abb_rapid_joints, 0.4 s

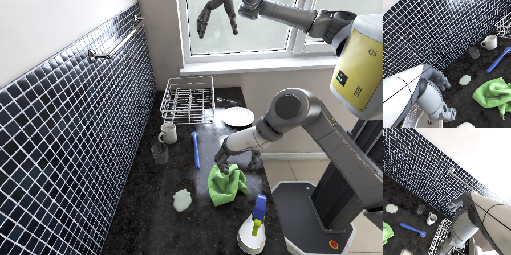R joints 93 47 -45 114 74 -111 79, 606 -76 1428, 0 0 -100, 100 0 0, 104, tips 9 -10 133, 25 112 135, 7 113 135, -11 113 131. L joints 34 64 -21 134 54 -93 54, 568 314 1172, -4 0 -100, -100 6 4, 53, tips 13 -16 134, 25 -85 136, 6 -86 135, -11 -85 131. Torso joints 860. Camera 650 690 1633, 9 -76 -64, -100 -5 -8
T_ROB_R: MoveAbsJ [92.9,46.6,-45.2,114.2,74.2,-110.5,79.1], vmax, fine, tool0;
T_ROB_R: g_MoveTo 103.7;
T_ROB_R: Set_thumb [8.8,-9.9,133.1];
T_ROB_R: Set_index [24.9,112.2,134.9];
T_ROB_R: Set_middle [6.5,112.7,135.3];
T_ROB_R: Set_ring [-11.4,113.1,131.4];
T_ROB_L: MoveAbsJ [33.5,64.3,-21.4,133.6,54.4,-92.7,53.8], vmax, fine, tool0;
T_ROB_L: g_MoveTo 52.8;
T_ROB_L: Set_thumb [13.0,-16.4,133.7];
T_ROB_L: Set_index [24.7,-85.1,135.5];
T_ROB_L: Set_middle [6.4,-85.6,135.4];
T_ROB_L: Set_ring [-11.2,-85.1,131.3];
Set_torso [859.5];

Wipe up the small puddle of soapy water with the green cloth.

T_ROB_L: MoveAbsJ [33.2,54.3,-34.0,130.7,40.4,-90.9,55.8], vmax, fine, tool0;
T_ROB_L: g_MoveTo 43.5;
T_ROB_L: Set_thumb [14.2,-24.1,133.0];
T_ROB_L: Set_index [24.2,-79.4,135.0];
T_ROB_L: Set_middle [6.4,-83.8,134.8];
T_ROB_L: Set_ring [-11.2,-81.6,131.3];
